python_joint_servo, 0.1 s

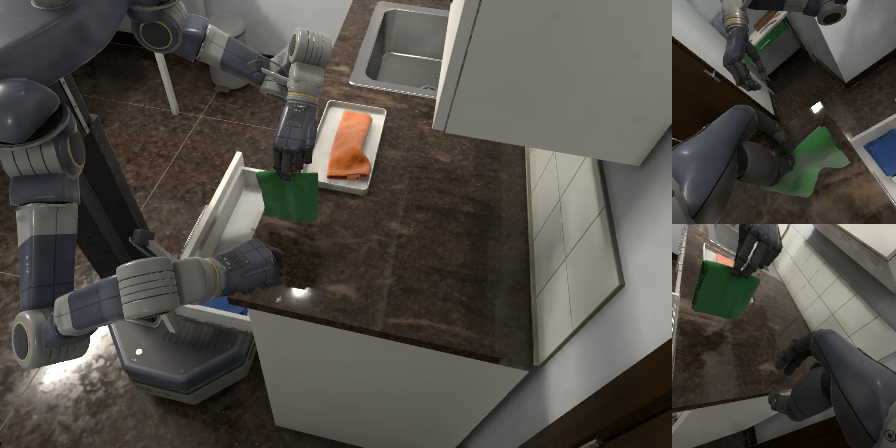R joints 68 56 -46 99 91 -93 -38, 459 -272 1077, 15 21 -97, 55 80 26, 30, tips 15 25 124, 24 69 125, 6 69 125, -10 40 66, -21 39 59. L joints 16 61 -43 95 79 -95 -27, 434 -21 1083, 0 -12 -99, -2 99 -12, 0, tips 16 -42 123, 23 -57 125, 6 -56 124, -10 -43 56, -22 -42 51. Torso joints 604. Base. Camera 658 -655 1761, -11 61 -79, 97 23 3
right.servo_j([1.182, 0.970, -0.804, 1.723, 1.586, -1.615, -0.657])
right.gripper.move(0.030)
right.move_thumb(0.015, 0.025, 0.124)
right.move_index(0.024, 0.069, 0.125)
right.move_middle(0.006, 0.069, 0.125)
right.move_ring(-0.010, 0.040, 0.066)
right.move_little(-0.021, 0.039, 0.059)
left.servo_j([0.279, 1.058, -0.749, 1.651, 1.374, -1.655, -0.477])
left.gripper.move(0.000)
left.move_thumb(0.016, -0.042, 0.123)
left.move_index(0.023, -0.057, 0.125)
left.move_middle(0.006, -0.056, 0.124)
left.move_ring(-0.010, -0.043, 0.056)
left.move_little(-0.022, -0.042, 0.051)
torso.move(0.604)
base.move(0.000, 0.000, 0.000)

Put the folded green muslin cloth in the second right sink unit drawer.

right.move_thumb(0.015, 0.024, 0.124)
left.servo_j([0.343, 1.011, -0.729, 1.772, 1.407, -1.704, -0.431])
left.move_thumb(0.017, -0.056, 0.117)
left.move_index(0.022, -0.048, 0.122)
left.move_middle(0.006, -0.049, 0.121)
left.move_little(-0.021, -0.041, 0.051)
